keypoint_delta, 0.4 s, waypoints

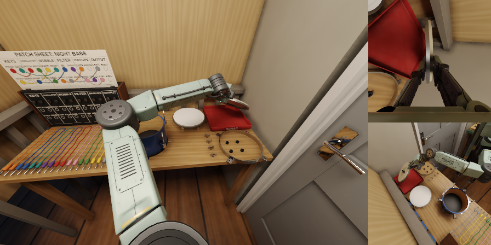R 248 324 622, 49 55 67, 33 -83 45, 15. Head -16 39. Camera 534, 0 63 78, 100 0 0

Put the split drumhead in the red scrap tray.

R495527506510476513499500498
